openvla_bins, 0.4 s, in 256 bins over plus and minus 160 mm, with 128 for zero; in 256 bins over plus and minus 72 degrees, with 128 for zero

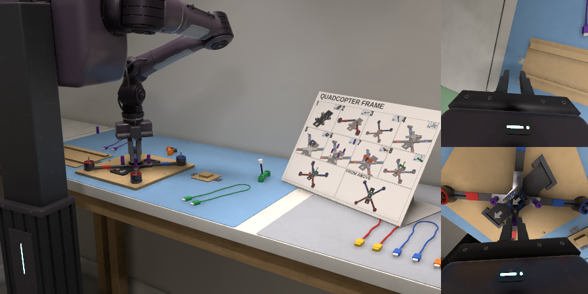R -273 37 1539, 1 96 27, 95 -9 31, 10. L -661 -104 1763, -9 79 60, 88 34 -33, 22. Base. Camera 494, -1 -96 -26

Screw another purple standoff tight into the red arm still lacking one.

128 128 128 129 214 152 1 128 128 128 128 128 128 52 128 128 128
